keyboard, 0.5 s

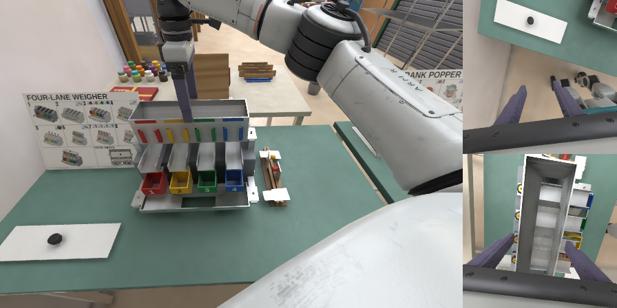R -116 271 453, 0 100 0, 4 0 -100, 116. L -412 272 -11, 0 100 0, 89 0 46, 61. Base. Head -27 46. Camera 1363, 0 72 69, 100 0 0

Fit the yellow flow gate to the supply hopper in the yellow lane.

R> d1 r12 x8
